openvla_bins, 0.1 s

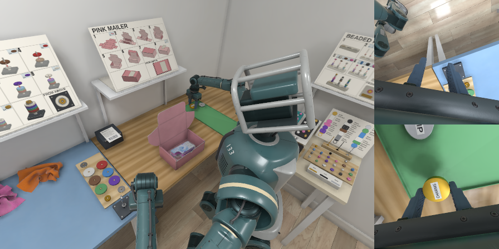R 42 -143 1412, -6 76 65, 69 50 -51, 50. L -152 331 711, -13 73 67, -98 3 -22, 40. Base. Camera 1663, 5 -76 -65

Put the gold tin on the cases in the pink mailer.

136 137 110 128 128 128 100 128 128 128 128 128 128 94 128 128 128
